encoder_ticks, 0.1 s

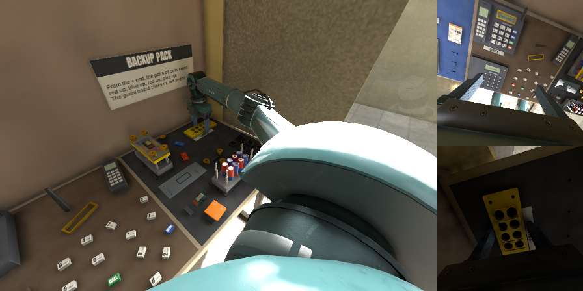R joints 71 51 -58 43 -110 92 -95, 542 -539 15, 0 0 -100, -99 12 0, 68. L joints 126 25 -103 82 -58 97 -124, 467 105 283, 0 0 -100, 0 -100 0, 110. Torso joints 262. Base. Head -53 39. Camera 81 -68 439, 47 -62 -63, -80 -61 0
2857,2627,1383,2536,793,3095,966,68,3482,2328,877,2984,1385,3156,637,110,262,0,0,2048,1448,2495

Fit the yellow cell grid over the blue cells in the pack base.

2857,2627,1383,2535,793,3095,965,49,3482,2328,876,2984,1385,3156,637,110,262,0,0,2048,1448,2495
